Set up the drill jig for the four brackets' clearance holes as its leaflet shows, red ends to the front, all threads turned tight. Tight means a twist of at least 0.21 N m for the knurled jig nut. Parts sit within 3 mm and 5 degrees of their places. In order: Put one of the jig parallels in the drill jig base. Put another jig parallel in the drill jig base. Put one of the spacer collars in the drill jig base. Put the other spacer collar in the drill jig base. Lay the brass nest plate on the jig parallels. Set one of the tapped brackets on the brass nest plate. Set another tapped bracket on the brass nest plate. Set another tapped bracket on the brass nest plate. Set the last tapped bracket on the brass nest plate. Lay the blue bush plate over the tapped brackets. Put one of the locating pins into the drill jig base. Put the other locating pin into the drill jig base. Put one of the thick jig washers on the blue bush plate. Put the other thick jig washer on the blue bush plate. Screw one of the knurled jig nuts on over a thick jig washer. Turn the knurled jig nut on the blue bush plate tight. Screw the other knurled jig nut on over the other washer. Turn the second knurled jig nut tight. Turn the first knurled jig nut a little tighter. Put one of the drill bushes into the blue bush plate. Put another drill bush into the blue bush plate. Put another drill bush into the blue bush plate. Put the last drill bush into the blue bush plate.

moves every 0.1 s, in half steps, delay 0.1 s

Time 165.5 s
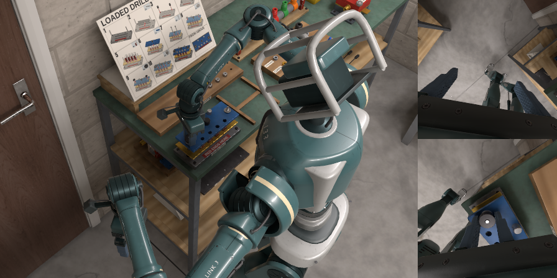C552 R497797476500600498456502590029e545720531 L462777386500600500519500598110e491736318

R500500498500588500500
R500500498500606500500e500484496
R500500498500608498500
R500500500500610498500
R500500500500610500500
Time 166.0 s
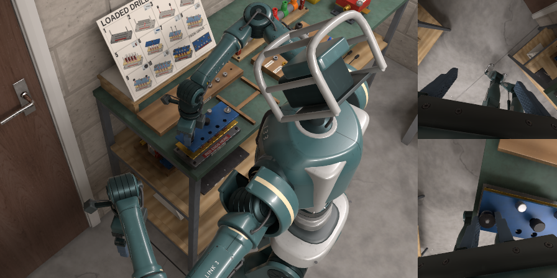C552 R497797476500600498538502592029e545718530 L462777386500600500519500598110e491736318

R500500500500612500500e500484496
R500500500500610500500
R500500500500610498500
R502500500500608498500
R502500500500608500500e501482494
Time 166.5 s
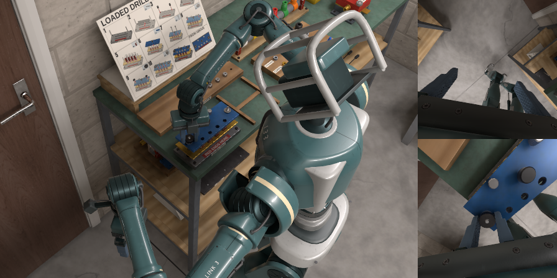C552 R497797476500600498599500513028e544715529 L462777385500600500519500598110e491736318

R502500500500610500500
R502500500500612498500
R502500500498612498500e499478490
R502500500498610498500
R504500500500610498500
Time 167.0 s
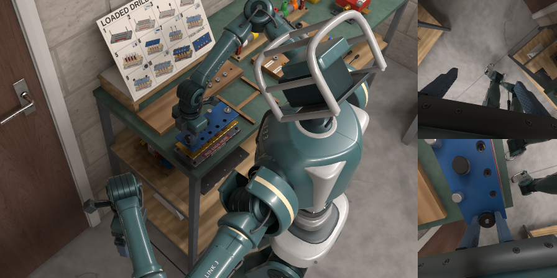C552 R496797476499600498562499421028e544710527 L462777386500600500519500598110e491736318

R504500500500612498500
R504500498500610498500
R504500498498608498500
R504500498498610498500e498474482
R504498498498610498500
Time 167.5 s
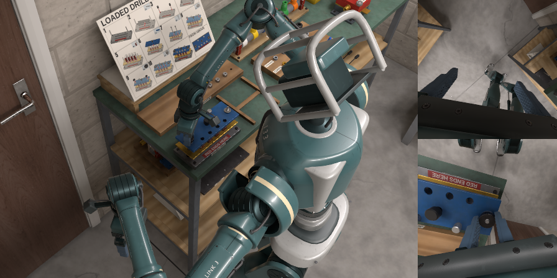C552 R496797476499600498464498407028e544705524 L462777386500600500519500598110e491736318

R504498496498610498500
R502498496498610498500
R502498496498610498500
R502498496498610498500
R502498496498602498510
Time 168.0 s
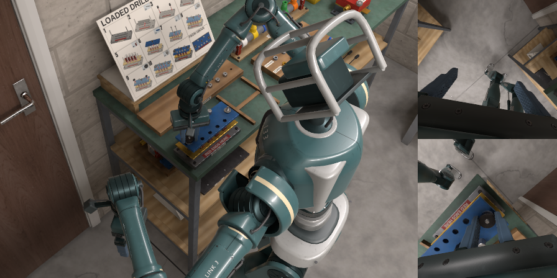C552 R496797477499600498401499484028e543698518 L462777386500600500519500598110e491736318

R502498496498564498509
hold
R498500500500504500500
R498500500500492500500
R500500500500454500500
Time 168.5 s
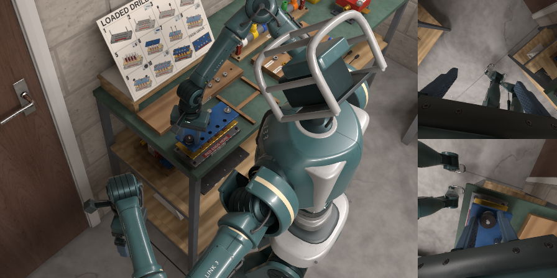C552 R497797476500600498403500523037e543695514 L462777386500600500519500598110e491736318

R500500500500416502500
R500502502500398502500
R500500500502394500500e500522518
R500500500502394500500
R500500500500394502500
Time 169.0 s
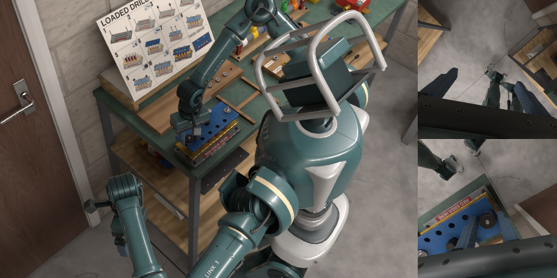C552 R497797476500600498417499444037e543700519 L462777386500600500519500598110e491736318

R500500500500394502500
R502500500500394500500
R500500500500396500500e501518512
R500502500500396502500
R500502500500394502500
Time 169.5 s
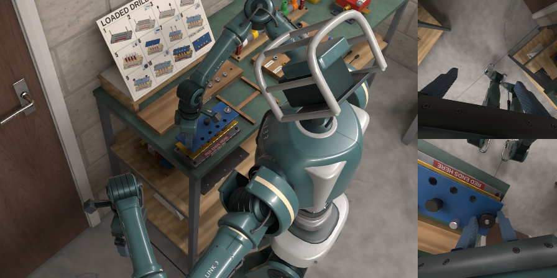C552 R497797476500600498502498400037e544706524 L462777385500600500519500598110e491736318

R500500500500394500500
R500500500500394500500
R500500500500396502500e501512506
R500500500500396502500
R500500500500394502500
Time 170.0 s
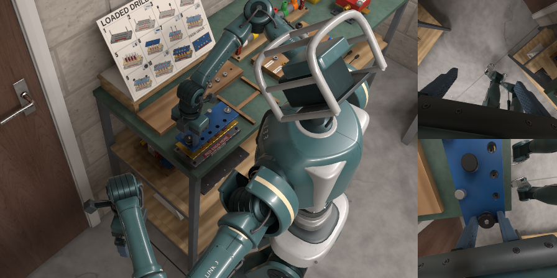C552 R497797476500600498585499447037e544711527 L462777386500600500519500598110e491736318

R500500500500394500500
R500500500502394500500
R500500500500394502500e502508504
R500500500500402500500
R500500500500438500500
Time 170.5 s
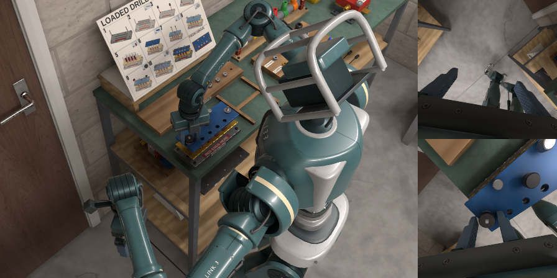C552 R497797476500600498590501543037e544715529 L462777385500600500519500598110e491736318

hold
hold
R500500500500500500487
hold
hold
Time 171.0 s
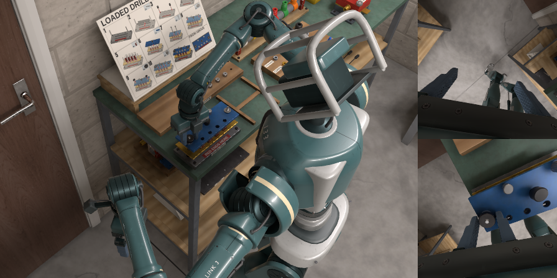C552 R497797476500600498581501559029e544716529 L462777385500600500519500598110e491736318

hold
R500500500500508500500
R500500500500546500500
R500500500500584500500
R500500502500600498500
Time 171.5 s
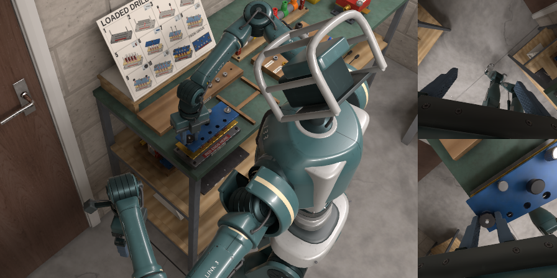C552 R497797476500600498593501538029e544716529 L462777385500600500519500598110e491736318

R502500502500606498500e499482492
R502500502500606498500
R502500500500606498500
R502500500500606498500
R502500500500606498500e497480490
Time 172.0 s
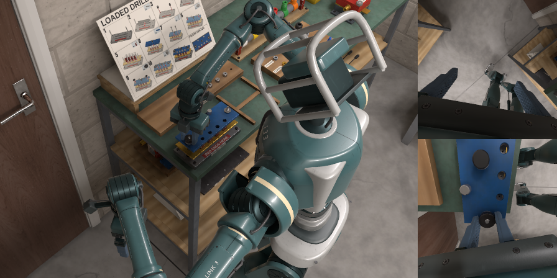C552 R496797476499600498582499443029e544712528 L462777385500600500519500598110e491736318

R504500500500604498500
R504500500500606498500
R504500500498606498500
R504500498498606498500e497478486
R504500498498606498500
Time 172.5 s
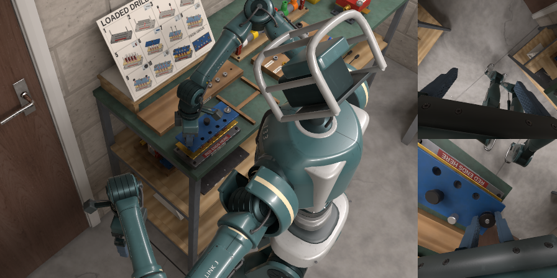C552 R496797476499600498497498400029e544707525 L462777386500600500519500598110e491736318

R504500498498606498500
R502500498498606498500
R502500498498606498500e496474478
R502500496500606498500
R502500496500604498500
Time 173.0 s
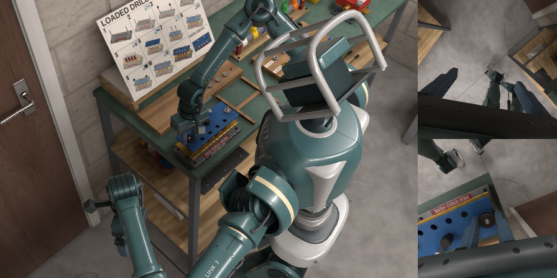C552 R496797477499600498414498449029e543701521 L462777386500600500519500598110e491736318

R502500496498606498500
R502500498498598498500
R500500498500560498500
R502500498500522500500
hold
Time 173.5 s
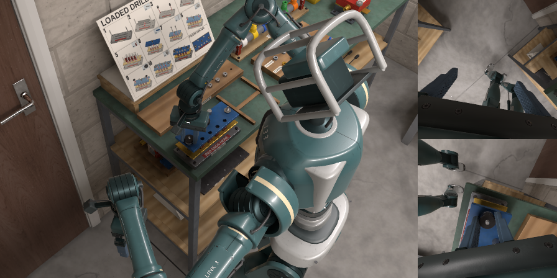C552 R496797476500600498403500523028e542695514 L462777385500600500519500598110e491736318

hold
R502500498500500500510
hold
R500500500500498500500
hold
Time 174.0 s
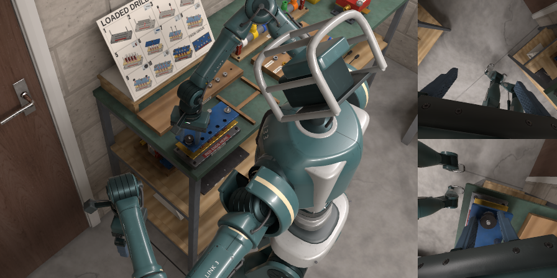C552 R497797476500600498403500524038e542695514 L462777385500600500519500598110e491736318

R500496502
R502480504
R501464514
R499462546500496500500
R498470580500492500503
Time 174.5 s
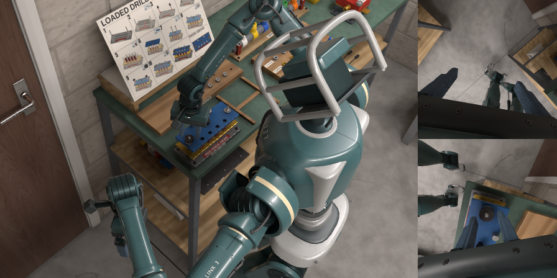C552 R497792479500600498403500523038e545693516 L462777385500600500519500598110e491736318

R498482600500490500500e546518563
R499494604500490498500e545536569
R499500606500492498500e543550569
R499500606500492500500e542542557
R499502608502490500500e538532542
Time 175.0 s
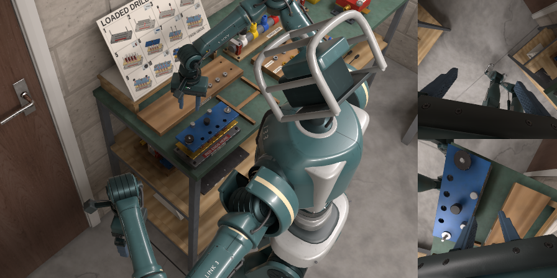C552 R496789507500600498401500514041e557699533 L462777385500600500519500598110e491736318

R497502604502490500500e532540537
R497506604500492500500e529542533
R499514606500492500500
R498526602502490500500
R498538594502490500500
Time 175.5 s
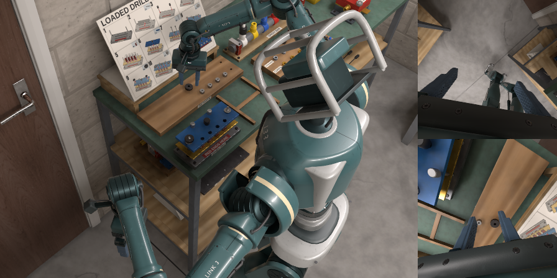C552 R495791536500600498400500506041e565710543 L462777386500600500519500598110e491736318

R498552574502490500500
R499560552502492500500
R497552528
R497536510500498500500
R500518500500498502500
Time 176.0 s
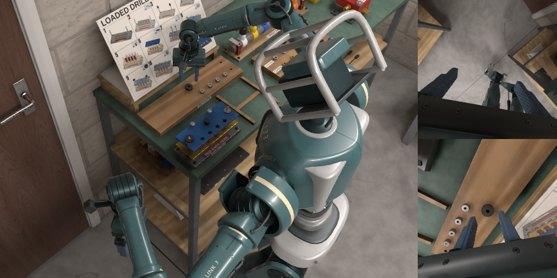C552 R494805551500600499400500499041e564720545 L462777386500600500519500598110e491736318

R500506498
hold
hold
R500512500
R500524502502500500500
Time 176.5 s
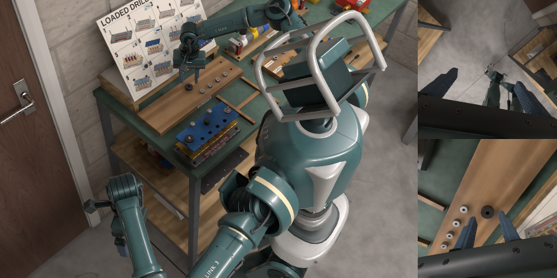C552 R494807551499600499400499498041e563722545 L462777385500600500519500598110e491736318

R500536502
R498538500
R500530500e498526502
R500518500e502520502
R500508502e500508500
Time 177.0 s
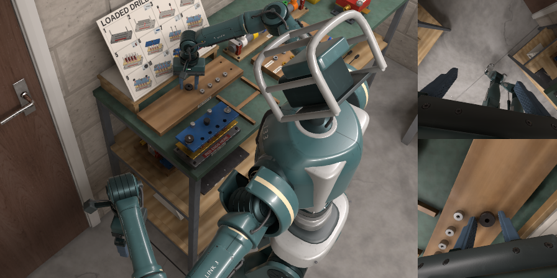C552 R494815551500600500400500498041e562727545 L462777385500600500519500598110e491736318

Re500502500
hold
R502500500500500500479
hold
hold
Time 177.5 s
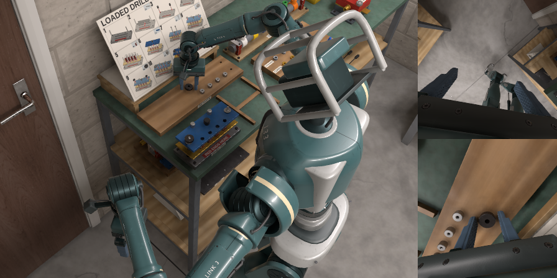C552 R494816551499600500400499498035e562728545 L462777386500600500519500598110e491736318

hold
hold
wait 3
R500480498
R500456498
R505426494
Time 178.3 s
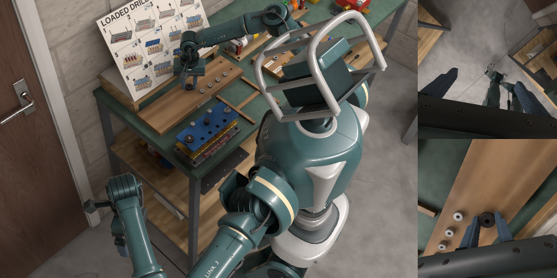C552 R494814551499600500400499498029e563727545 L462777386500600500519500598110e491736318

R511408487500498498500
R523406472500486498500
R533412457498474500500
R546430442498468500500
R557452429498468500500
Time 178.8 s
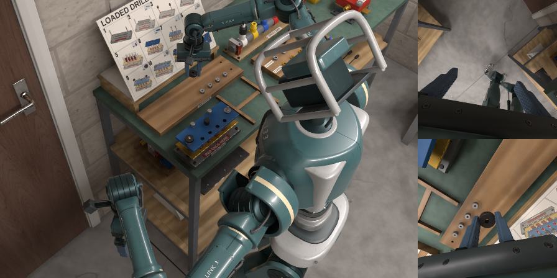C552 R499791545499600500401499488029e571715547 L462777385500600500519500598110e491736318

R564476422498468500500
R565492418498468498500e544486506
R565500416498468498500e536486504
R565506416498468500500e532492503
R560516424498470500500e526500505
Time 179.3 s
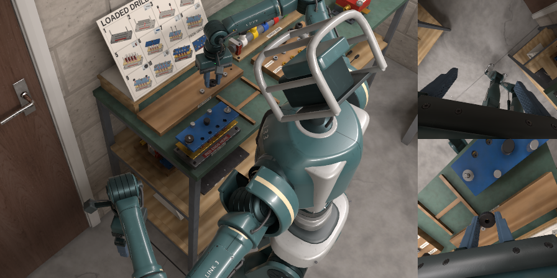C552 R516784525500600499409499458029e585709549 L462777386500600500519500598110e491736318

R553524437498474500500e512504501
R533526457498482500500e502508502
R514524479500488500500
R505516492
hold
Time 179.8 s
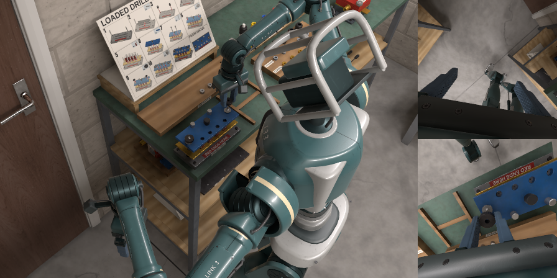C552 R528790510499600498420499440029e588710550 L462777385500600500519500598110e491736318

hold
R500500500
hold
R498504502
R498508502
R498510502
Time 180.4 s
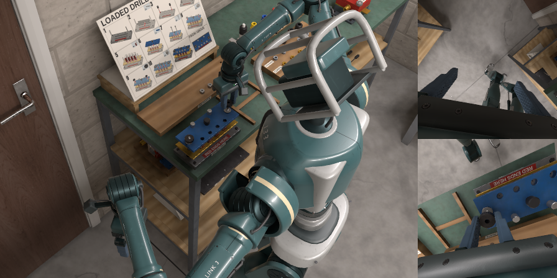C552 R528791510500600498420499440029e587710550 L462777385500600500519500598110e491736318

R500510500
R500512500
R500512498
R500510500
R500510500
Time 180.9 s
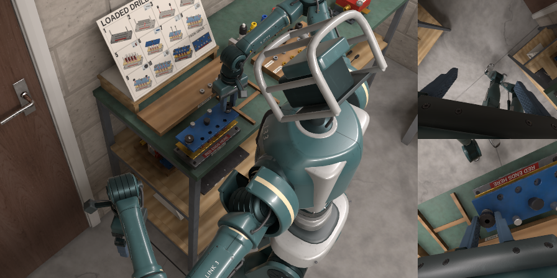C552 R528794510500600498420499440029e586712550 L462777385500600500519500598110e491736318

R500510500
R500510500
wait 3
R500500500
hold
hold
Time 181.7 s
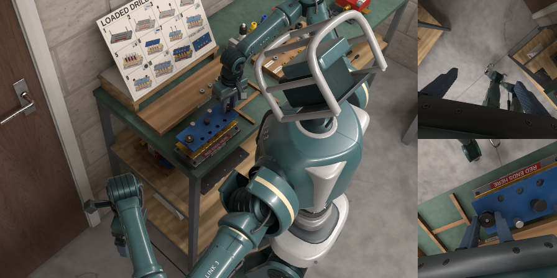C552 R528796510500600498420499440028e586713550 L462777385500600500519500598110e491736318

hold
R500500500500500500510
R500500500500500500509
hold
hold
R500502500500484500500
